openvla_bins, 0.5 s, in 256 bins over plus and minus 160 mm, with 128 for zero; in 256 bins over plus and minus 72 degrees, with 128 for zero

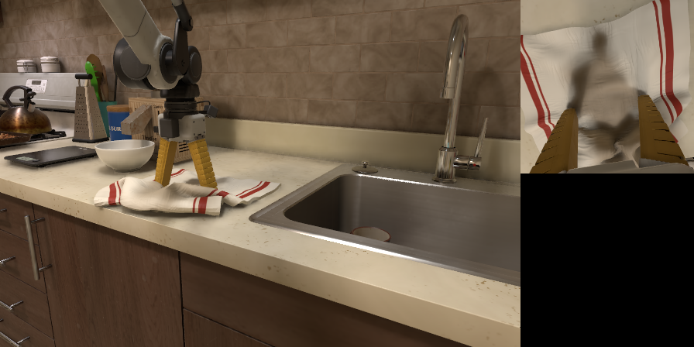R -158 42 780, 0 97 26, 87 13 -47, 106. Camera 1152, 0 -97 -25

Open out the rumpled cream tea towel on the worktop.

125 129 123 128 128 129 242
